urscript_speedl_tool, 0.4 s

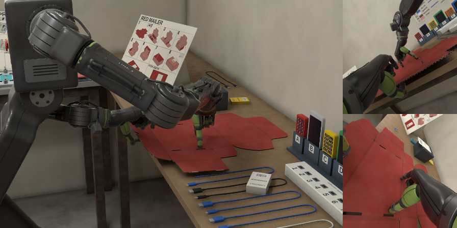R 83 655 1538, 0 100 0, -4 0 100, 65, tips 15 -9 124, 15 96 127, 6 45 63, -10 43 56, -22 42 51. L -78 630 1501, 61 77 19, -73 64 -23, 27, tips 17 -17 107, 16 -75 108, 6 -44 74, -10 -40 66, -22 -39 59. Base. Camera 1471, 0 35 94, 100 1 0

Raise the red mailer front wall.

speedl(in_tool([0.000, 0.000, 0.000, 0.00, 0.00, 0.00]), a=5) # right
rq_move(124) # right
set_thumb([-0.001, 0.002, 0.002]) # right
set_index([-0.001, -0.001, 0.000]) # right
set_middle([0.000, -0.002, 0.000]) # right
set_ring([0.000, 0.000, 0.000]) # right
set_little([0.000, 0.000, 0.000]) # right
speedl(in_tool([0.000, -0.104, -0.001, 0.07, -0.01, 0.01]), a=5) # left
rq_move(240) # left
set_thumb([0.004, -0.039, -0.011]) # left
set_index([0.007, 0.040, -0.014]) # left
set_middle([0.000, 0.000, -0.006]) # left
set_ring([0.000, 0.000, -0.006]) # left
set_little([0.002, 0.000, -0.007]) # left
set_base([0.000, 0.000, 0.000])
